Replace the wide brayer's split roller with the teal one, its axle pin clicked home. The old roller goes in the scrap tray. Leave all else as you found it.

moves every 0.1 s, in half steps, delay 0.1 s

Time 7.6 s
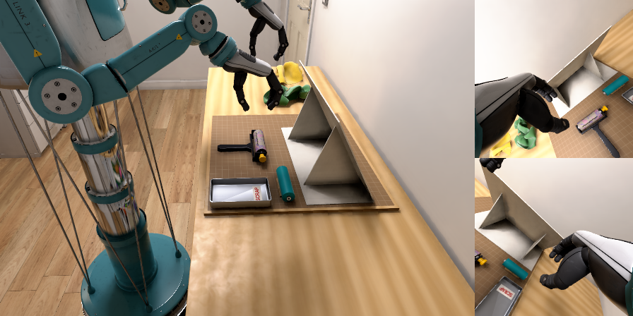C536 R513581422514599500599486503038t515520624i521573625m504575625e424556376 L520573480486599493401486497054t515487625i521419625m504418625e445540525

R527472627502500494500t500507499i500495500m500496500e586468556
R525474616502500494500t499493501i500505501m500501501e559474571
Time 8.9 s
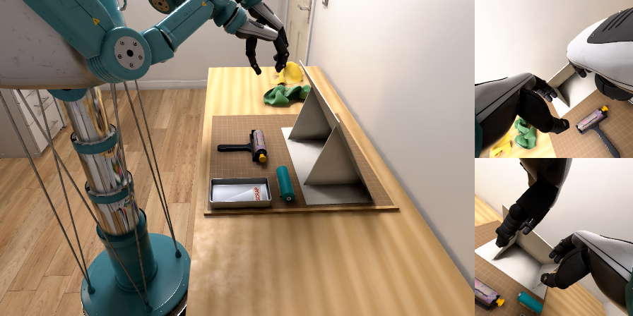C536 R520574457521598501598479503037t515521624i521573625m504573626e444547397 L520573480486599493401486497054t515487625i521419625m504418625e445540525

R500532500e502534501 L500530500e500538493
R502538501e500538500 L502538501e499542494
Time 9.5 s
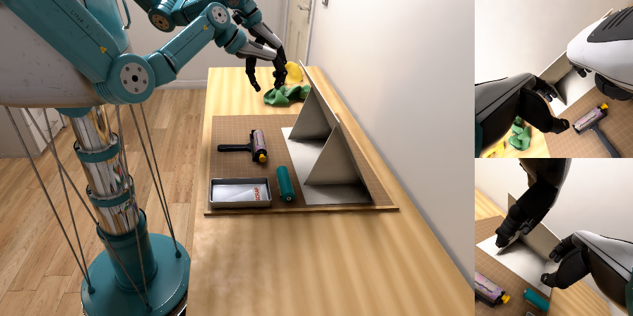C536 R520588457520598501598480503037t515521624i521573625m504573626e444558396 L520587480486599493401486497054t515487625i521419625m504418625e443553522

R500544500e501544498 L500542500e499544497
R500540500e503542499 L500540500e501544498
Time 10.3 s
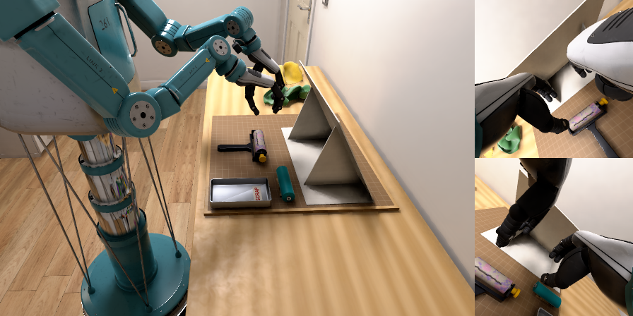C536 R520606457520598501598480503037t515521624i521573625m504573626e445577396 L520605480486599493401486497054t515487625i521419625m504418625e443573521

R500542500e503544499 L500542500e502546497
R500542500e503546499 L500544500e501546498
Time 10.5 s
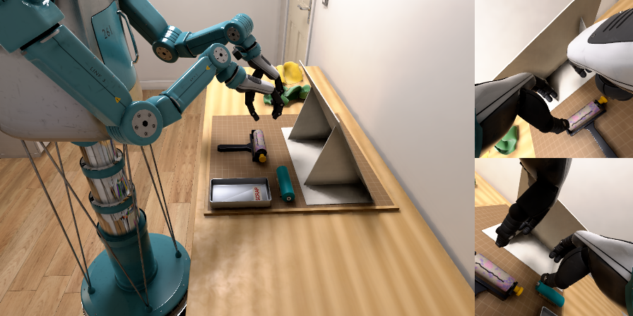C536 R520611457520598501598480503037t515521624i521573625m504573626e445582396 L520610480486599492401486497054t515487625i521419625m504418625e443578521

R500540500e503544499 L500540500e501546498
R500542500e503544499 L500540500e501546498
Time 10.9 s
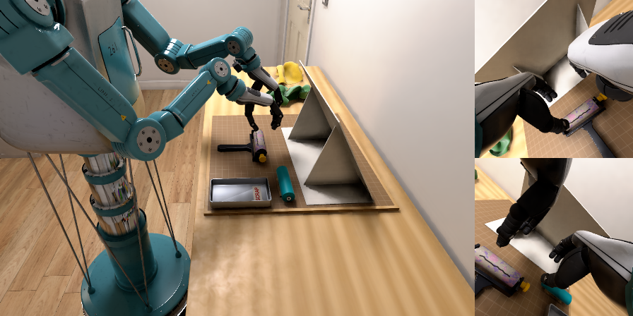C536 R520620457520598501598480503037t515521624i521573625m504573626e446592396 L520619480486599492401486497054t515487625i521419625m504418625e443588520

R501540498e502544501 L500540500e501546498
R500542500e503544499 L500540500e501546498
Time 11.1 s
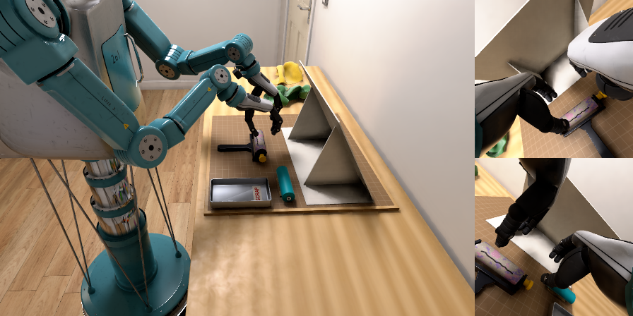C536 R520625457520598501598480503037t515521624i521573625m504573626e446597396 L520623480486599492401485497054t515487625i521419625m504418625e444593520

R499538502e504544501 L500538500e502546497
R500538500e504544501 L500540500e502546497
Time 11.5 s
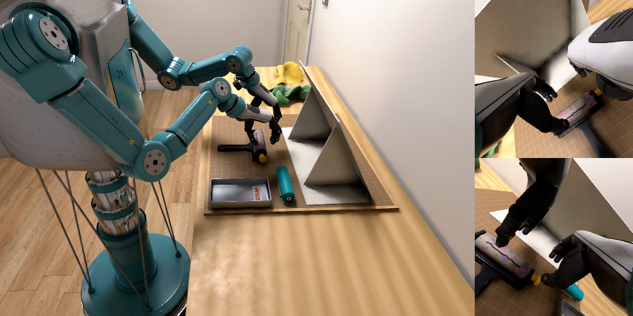C536 R520633457520598501598480503037t515521624i521573625m504573626e446606396 L520632480486599492401485497054t515487625i521419625m504418625e444603520

R500536500e504546501 L500534500e503548495
R500526500e507544500 L500528500e505546496
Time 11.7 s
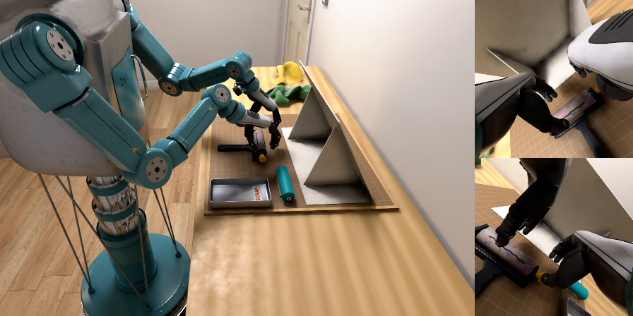C536 R520638457520598501598480503037t515521624i521573625m504573626e447611396 L520636480486599492401486497054t515487625i521419625m504418625e444608519

R500518500e507530500 L500518500e505532496
Le501514496
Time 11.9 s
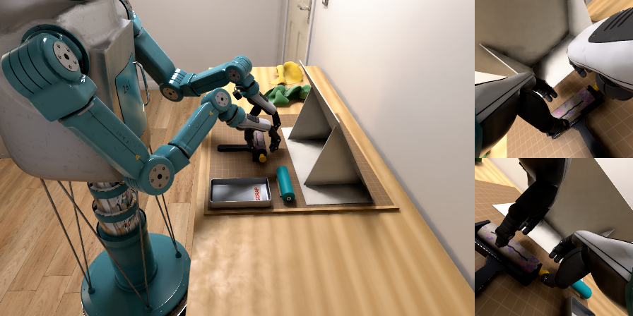C536 R520640457520598501598480503037t515521624i521573625m504573626e447616396 L520639480486599492401486497054t515487625i521419625m504418625e444613519

hold
hold
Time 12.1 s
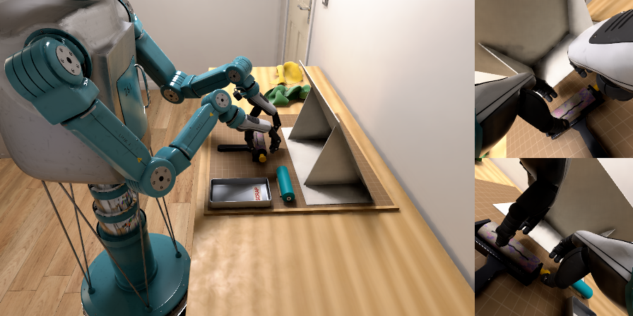C536 R520640457521598501598479503037t515521624i521573625m504573626e448618396 L520639480486599492401486497054t515487625i521419625m504418625e445615519

hold
hold
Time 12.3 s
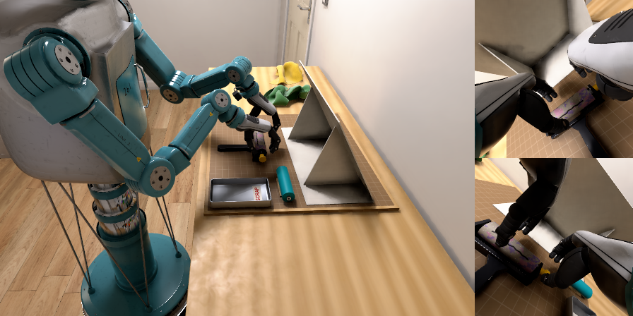C536 R520640457521598501598479503037t515521624i521573625m504573626e448617396 L520639480486599492401486497054t515487625i521419625m504418625e445615518

Rt501501500m500499500 Lt500499500m500501500
R500508500t501507500i500494500m500493500 L500508500501500498500t500495500i500505500m500505500
R500516500t500512500i500489500m500488500 L500516500m500505500e498500513
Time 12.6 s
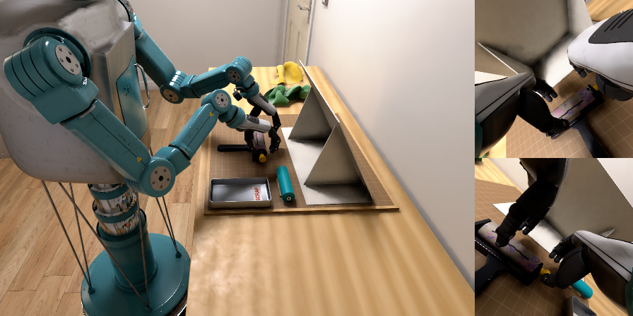C536 R520640457521598501598479503037t515521624i521573625m504573626e448617396 L520639480486599492401486497054t515487625i521419625m504418625e445615518

R498524499t500511500i500488500m500488500 L498526499500498500500t500495500i500505500m500505500e499498521
R498530499t500503499i500498499m500498499 L500530500t500496500i500505500m500505500e495500516
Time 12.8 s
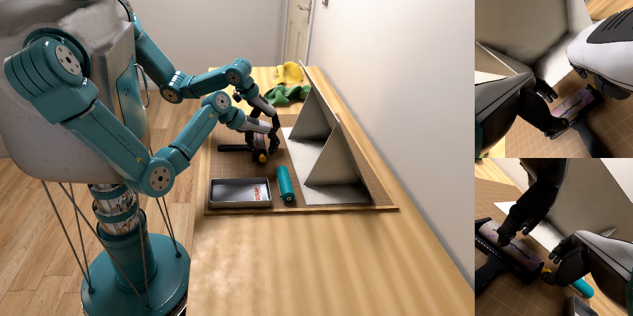C536 R520642457520598501598480503026t515527624i521568625m504567626e447618396 L520641480486599493401486497047t515484625i521422625m504422625e444615519

R500528500t501513496i500492497m500495498 L500526500t500496500i500505500m500505500
R500520500t500498500i500499500m500499500 L498518499t500496500i500505500m500505500
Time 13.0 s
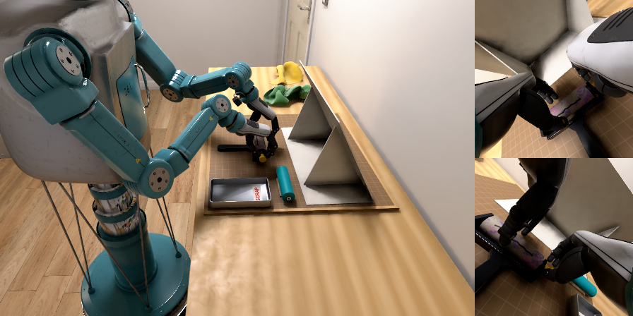C536 R520645457521598501598479503015t515532624i521562625m504562625e447618395 L520644480486599493401486496042t515482625i521425625m504425625e444615521

R500510500t501509498i500492499m500495499 L500510500t500496500i500505500m500505500
R501508498500500500500t502520493i499486496m500492497 Lt500495500i500505500m500505500
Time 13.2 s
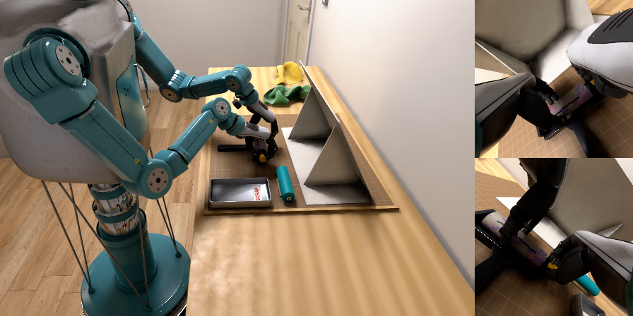C536 R520647457521598501598479503014t515533623i521562625m504562625e446618395 L520646480486599493401486496036t515479625i521428625m504428625e443615521

R500504500t503528488i499481492m500489495 Lt499500500i500505500m500505500
Rt502526490i499485494 Li500503500m500505500
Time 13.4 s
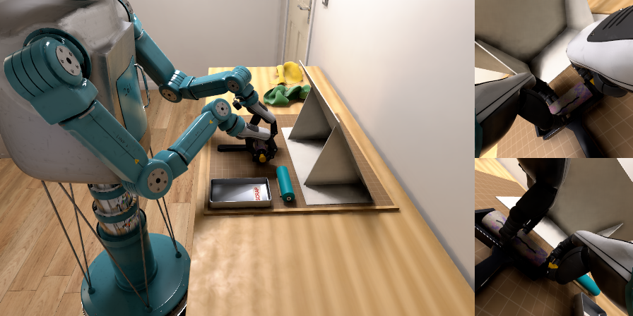C536 R520647456521598501598479503012t516533623i521560625m504561625e446619395 L520647480486599493401486496033t515479625i521431625m504431625e443615521

Rt501523491i500488495 Lt501487497i500507498m500504498
Rt501521492i500490496m501490496 Lt502474493i499514496m500506497
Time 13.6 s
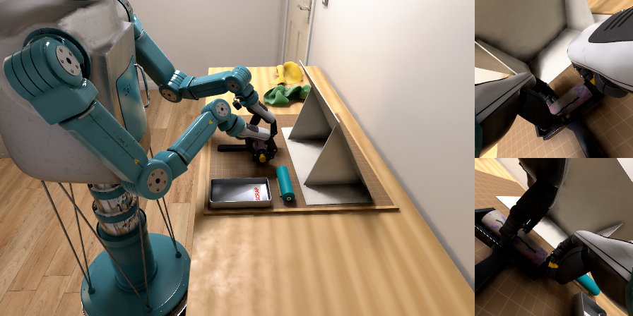C536 R520647456521598501598479503010t516534623i521557624m504561625e446619395 L520646480486599493401486496032t515479625i521432626m504432626e443615521

Rt501519493i500491497m501491497 Lt503464488i499519493m500509496
Rt500517494i499492497m501492497 Lt503466488i499519493m500510496
Rt500516495i499493498 Li500521493m500511496
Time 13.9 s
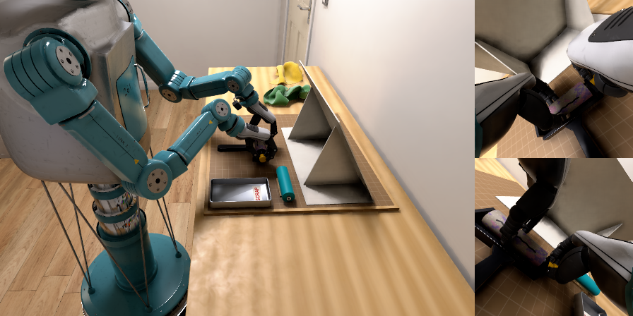C536 R520647456521598501598479503010t516534623i521558624m504561625e446619395 L520646480486599493401486496029t515477624i521433625m504433625e443615521

R499504504t500514495i500494498 L499500504
R500502522t500513496m500492497 L499500521
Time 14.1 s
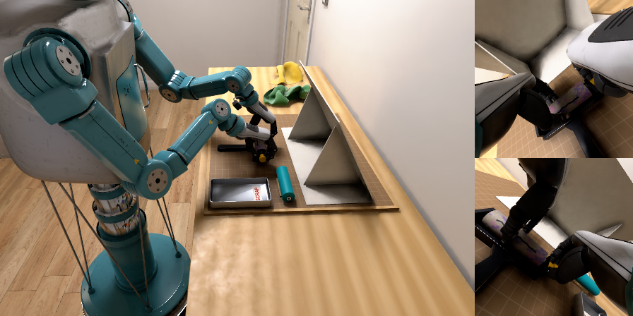C536 R520647457521598501598479503010t516534624i520558624m504561625e446619395 L520646480486599493401486496029t515476624i521433625m504433625e443615521

R498502544t500512496i500495498m500493497e519488526 L499500542
R497502570e539474535 L498502565
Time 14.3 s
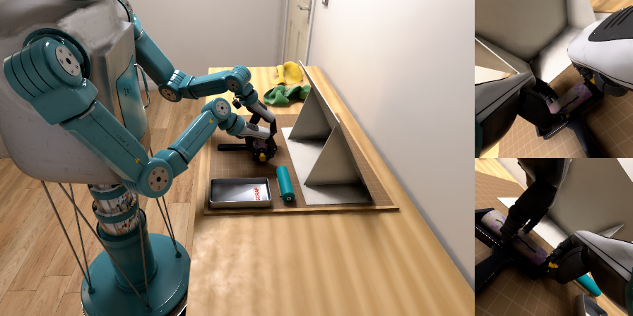C536 R520647459521598501598479503011t516534624i521558624m504561625e446618396 L520646483486599493401486496029t515476624i522433625m504432625e443615522

R497502582e548462543 L498500580
R497502574e541462543 L498500573
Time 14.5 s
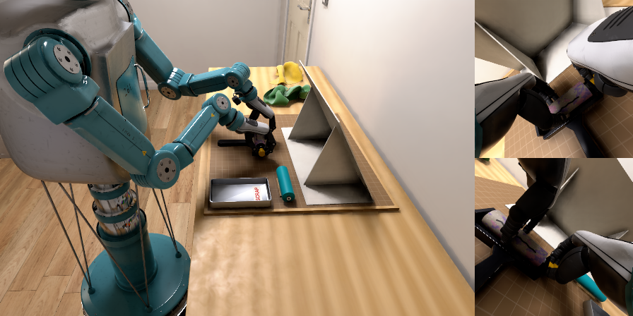C536 R520647467521598500598479503011t516534623i520558624m504561625e450616400 L519647491487599493401486496029t515476624i522433625m504432625e441615527

R497502553t500513496i500494498m501492497e530470531 L498502554
R500502512t500514495e524484499 L499502528
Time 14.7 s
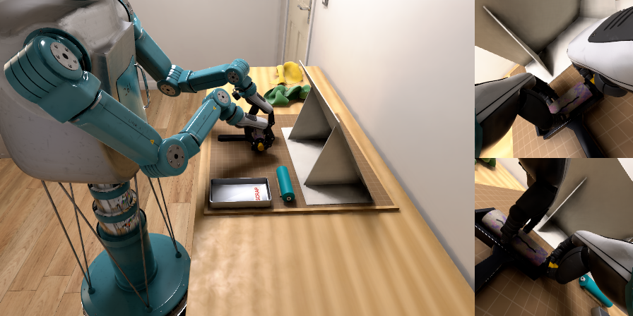C536 R520647473521598500598479503011t516534623i520558624m504562625e455612405 L519646497486599492401486496029t515476624i522433625m504432625e439614532

R502502475i500493498e524494463 L500504512
R505504437e520502432 L499506504
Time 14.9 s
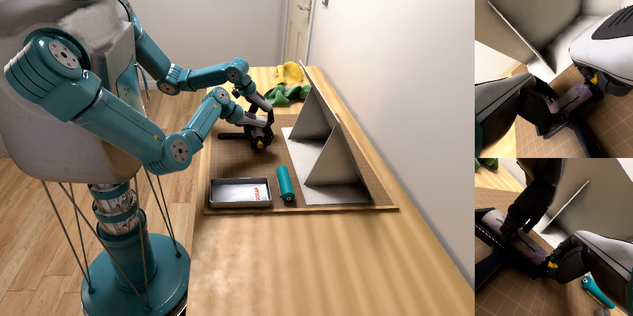C536 R519647475521598501598479504011t517534623i520558624m505561625e457609406 L519647500487599492401486497029t516476624i522433625m504432625e438614534

R507504409e510508411
R508502396t493513495i500492497m500492497e500510405 L499504504503498499500
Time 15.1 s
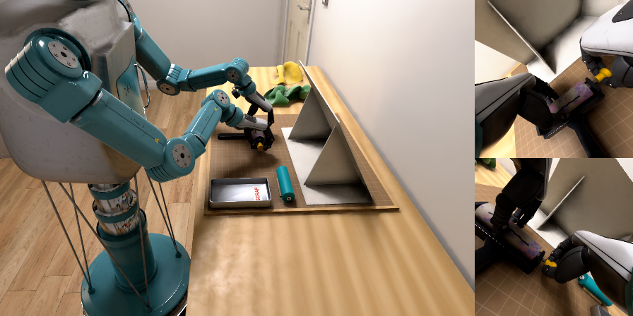C536 R519647469521598502598479504010t521535623i521559625m505561625e460609400 L519647500487599492401486497029t518476624i523433626m504433625e438614534

R508502396e493508407
R507504412t491513496
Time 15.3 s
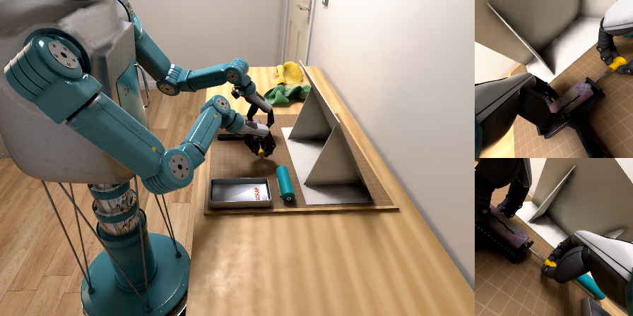C536 R520647460521598502598479504010t521535623i521559625m505561625e460611391 L519647499487599492401487497029t518476624i523433626m504433625e438614533

R508504433e485508450
R506502458e487506472
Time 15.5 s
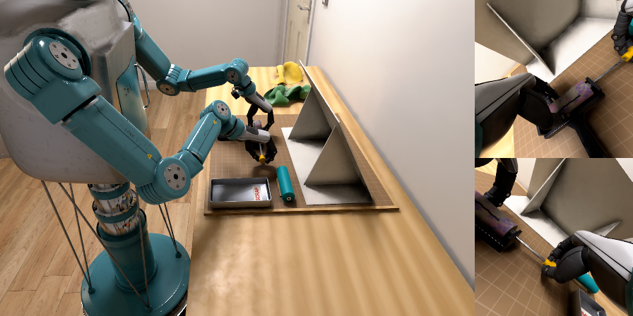C536 R520648452521598501598479504010t520534623i521558625m504561625e459611383 L519647499487599492401487497029t518476624i523433626m504433625e438614533

Rt491510496i500496498m500493497
Rt491511496i500495498
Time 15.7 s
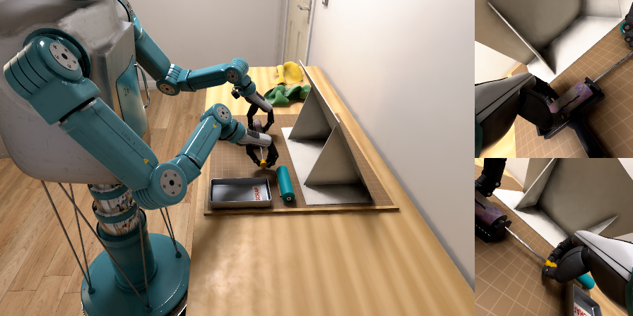C536 R520648448521598501598479503010t518534624i521558624m504561625e457612380 L519647500487599492401487496029t517476624i523433626m504433625e438614534

Rt495509497i500497499
Rt499507498i500498500m501494498 Lt500468489i497522492m501512496
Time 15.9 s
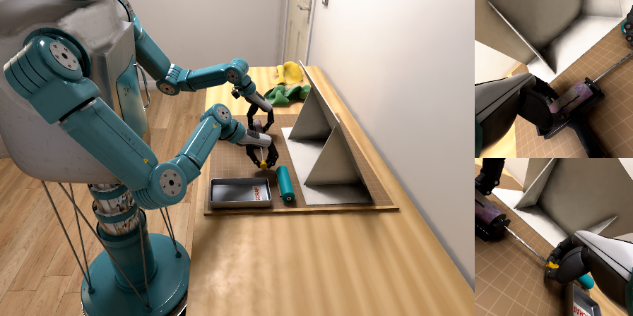C536 R520648448521598501598479503010t513534623i521558624m504561625e457612379 L519647500487599492401487496029t517476624i523433626m504433625e438614534

Rt500509497i500497499m501493497
Rt500507498i500497499m500494497
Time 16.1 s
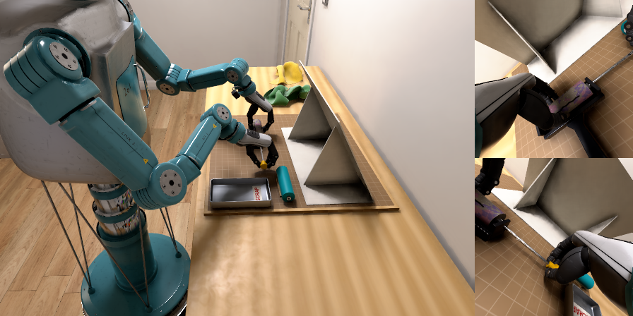C536 R520648448521598501598479503011t513534623i521559625m504561626e457612380 L519647500487599492401487496029t517476624i521433625m504433625e438614534

R501498503i499498499
hold
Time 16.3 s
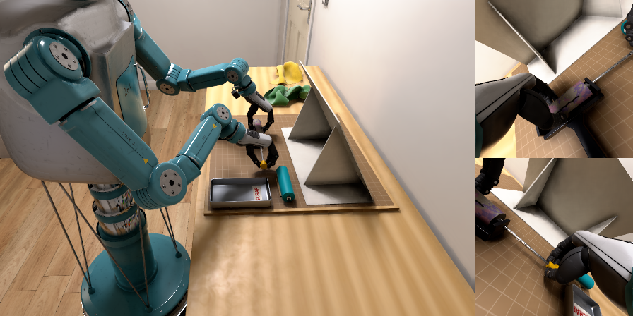C536 R520648448521598501598479503011t513534623i522558624m504561625e457612380 L519647500487599492401487496029t517476624i520433625m504433625e438614534

hold
hold
R502500501t500504499i500499500m501497499 L501504503t499471490i500520493m501511496
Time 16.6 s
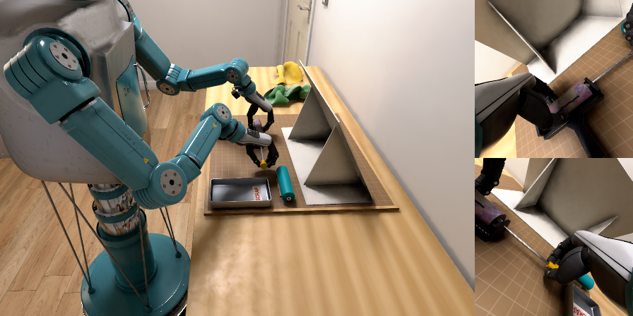C536 R520648449521598501598479503011t513534623i521559624m504561625e457612380 L519647500487599492401487496029t516476624i520433625m504433625e438614534

R501500503t501500500i501500500m500499500 L500504500t499473491i500518494m501510496
Rt500499500i500501500m500501500 L501502498t498475492i500517494
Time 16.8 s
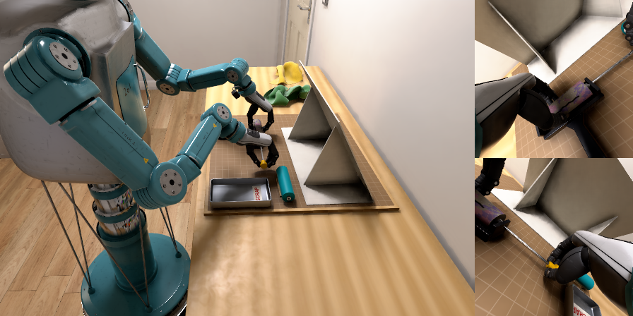C536 R520648449521598501598479503012t513534624i521559625m504562625e457612380 L519647500487599492401487496029t516476624i521433625m504433625e438614534

R501500503t500498500i500502500m500502500 L499502497t498475493i499516495m501509497
L499502497t499476493i499515495m500508497
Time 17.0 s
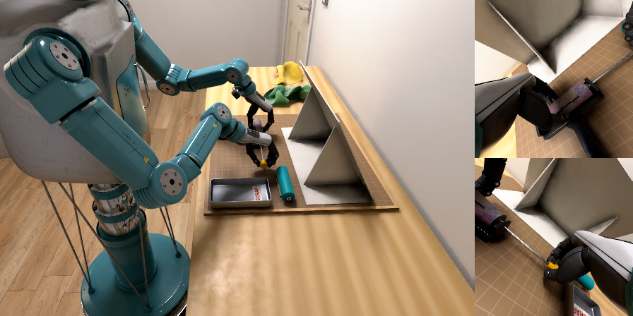C536 R520648449521598501598479503014t514532624i521559624m504562626e457612380 L519647500487599493401487496029t516477624i522433625m504433625e438614534

R501500503 Lt499476493
R500500507 Lt500477494i499514496
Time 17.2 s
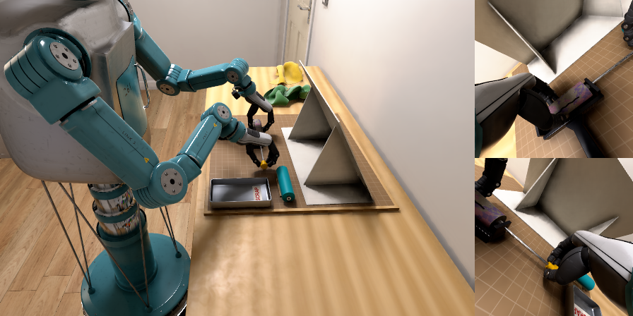C536 R521647449521598501598479503016t514531624i521561625m504564626e458612380 L519647500487599493401487496029t515477624i521433625m504433625e438614533

R500500514
R501500527503498499500
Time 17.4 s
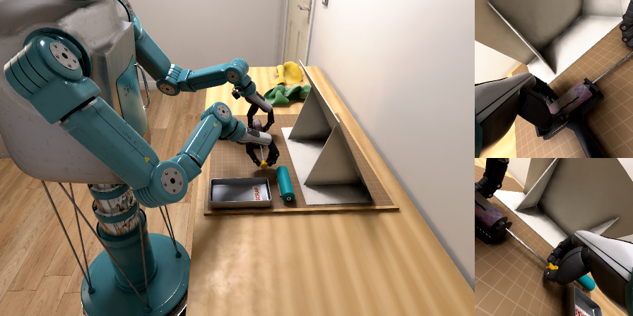C536 R521647450521598501598479503016t514531624i521561625m504564626e458612381 L519647500487599493401487496029t515477624i521433625m504433625e438614533

R502500534i500501500
R500500529502498501500t501499500i500502500
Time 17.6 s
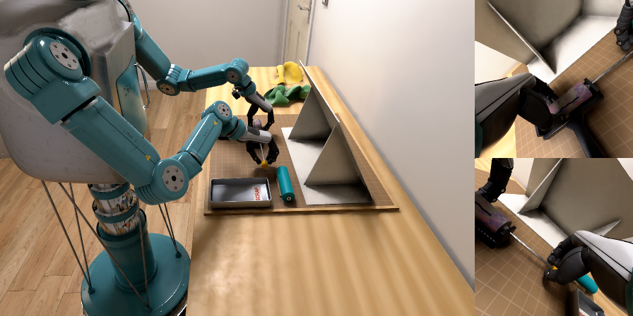C536 R521647454521598502598479504016t514531624i521561625m504564626e458612383 L519647500487599493401487496029t515477624i521433625m504433625e438614533

R501502520502498501500i500503501
R501502510t501498501
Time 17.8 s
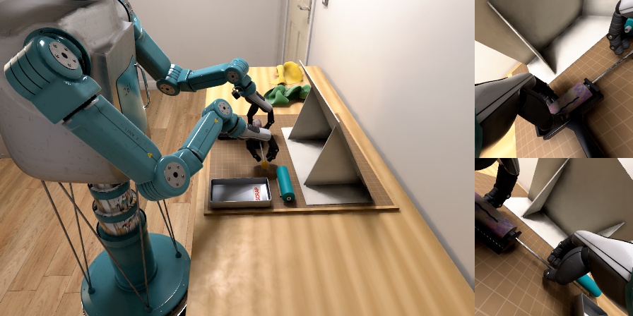C536 R521647456521598502598479504017t514531624i521562625m504564626e458612386 L519647500487599493401487496029t515477624i521433625m504433625e438614533

hold
Rm500501500
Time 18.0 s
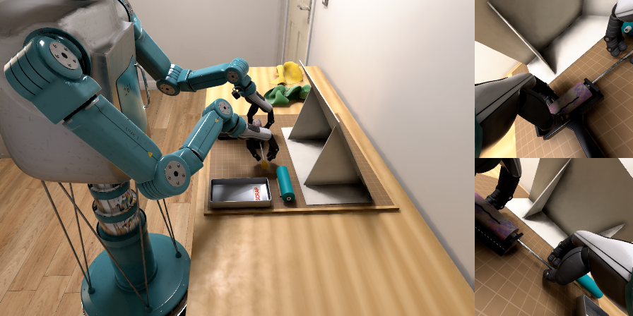C536 R521648457521598503598479505019t514530624i521564625m504564626e458612387 L519647500487599493401487496029t515477624i521433625m504433625e438614533

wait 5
R499500497
hold
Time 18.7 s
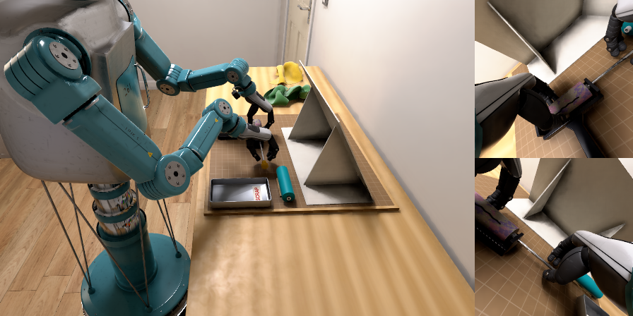C536 R521648457521598503598479505020t515529625i521564626m504565626e458612387 L519647500487599493401487496029t515477624i521433625m504433625e438614533

R500500500
hold
R499500504t501506500i500494500m500494500
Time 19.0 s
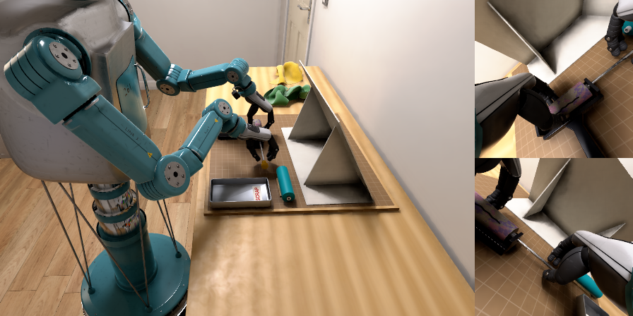C536 R521648457521598503598479505020t515529625i521564626m504565626e458612386 L519647500487599493401487496029t515477624i521433625m504433625e438614533

R497498508500502500500
R496496509t500506500i500494500m500494500
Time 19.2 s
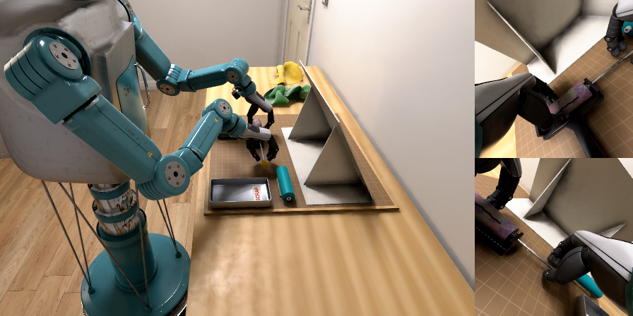C536 R521648457521598503598479505018t515530625i521563626m504564626e458612387 L519647500487599493401487496029t515477624i521433625m504433625e438614533

Rt500506500i500494500m500494500
Rt500505500i500494500m500494500
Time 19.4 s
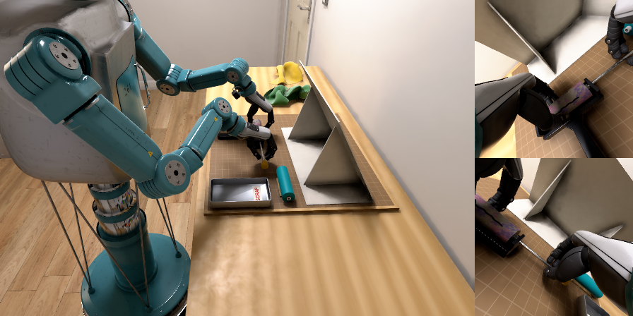C536 R520647458521598503598479504009t515535625i521558626m504559626e458612388 L519647500487599493401487496029t515477624i521433625m504433625e438614533

Rt500505500i500493500m500494500
Rt500503499i500497499m500498499
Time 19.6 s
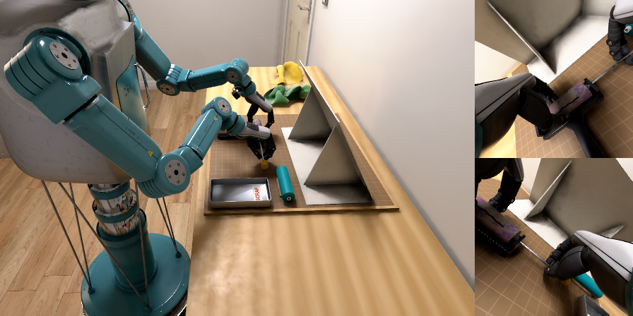C536 R520647459521598503598479504004t515537625i521556626m504556626e458612388 L519647500487599493401487496029t515477624i521433625m504433625e438614533

Rt501508497i500495498m500498498
Rt501513495i499493496m501497497
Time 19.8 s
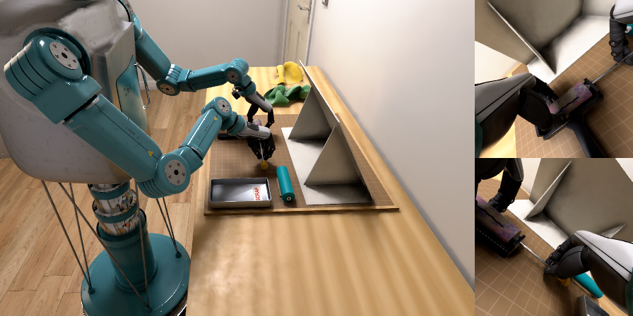C536 R520647459521598503598479504003t515536626i521554626m504554626e458612388 L519647500487599493401487496029t515477624i521433625m504433625e438614533

Rt501514495
hold
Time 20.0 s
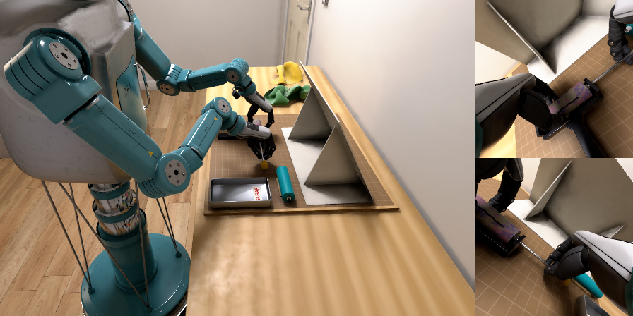C536 R520647459521598503598479504002t515538625i521554626m504555625e458612388 L519647500487599493401487496029t515477624i521433625m504433625e438614533

Rt501512496i499492497
Rm500496498
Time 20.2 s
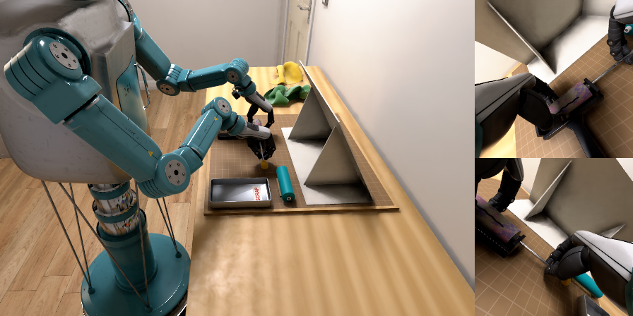C536 R520647459521598503598479504001t515538624i521554625m505555625e458612388 L519647500487599493401487496029t515477624i521433625m504433625e438614533

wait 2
R501500496
R502500487
